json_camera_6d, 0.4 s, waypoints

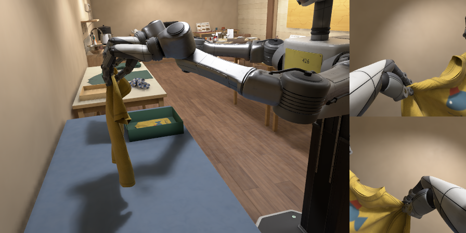R -244 -192 1021, -44 90 2, -81 -39 -43, 0, tips 17 43 134, 26 53 135, 7 53 136, -11 51 131. L -188 -108 795, -53 77 35, 84 45 30, 0, tips 17 -43 135, 27 -55 136, 7 -51 135, -11 -51 132. Base. Camera 649, -7 -93 -36
{"right": {"position": [-0.244, -0.192, 1.021], "rotation": [0.376, 0.206, -0.903, -0.814, -0.393, -0.429], "gripper": 0.000, "thumb": [0.017, 0.043, 0.134], "index": [0.026, 0.053, 0.135], "middle": [0.007, 0.053, 0.136], "ring": [-0.011, 0.051, 0.131]}, "left": {"position": [-0.188, -0.108, 0.795], "rotation": [-0.073, -0.452, 0.889, 0.845, 0.446, 0.296], "gripper": 0.000, "thumb": [0.017, -0.043, 0.135], "index": [0.027, -0.055, 0.136], "middle": [0.007, -0.051, 0.135], "ring": [-0.011, -0.051, 0.132]}, "base": [0.000, 0.000, 0.000]}

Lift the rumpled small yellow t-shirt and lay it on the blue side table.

{"right": {"position": [-0.283, -0.171, 1.025], "rotation": [0.333, 0.266, -0.905, -0.816, -0.399, -0.418], "gripper": 0.000, "thumb": [0.023, 0.087, 0.107], "index": [0.017, 0.027, 0.120], "middle": [0.005, 0.037, 0.127], "ring": [-0.011, 0.051, 0.131]}, "left": {"position": [-0.224, -0.085, 0.789], "rotation": [-0.122, -0.401, 0.908, 0.845, 0.439, 0.307], "gripper": 0.000, "thumb": [0.024, -0.089, 0.108], "index": [0.017, -0.027, 0.121], "middle": [0.005, -0.038, 0.127], "ring": [-0.011, -0.051, 0.132]}, "base": [0.000, 0.000, -0.001]}
